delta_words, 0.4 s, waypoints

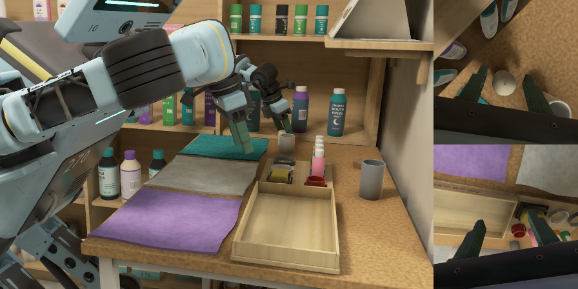R 62 257 914, 32 95 4, -21 3 98, 67. L 236 353 1402, 40 91 13, 33 -1 -95, 56. Base. Camera 397, 0 27 96, 100 -2 0

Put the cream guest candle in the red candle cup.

R left 83 up 21 near 77 tipnear 3 ccw 26 tipleft 8 close 3 L right 0
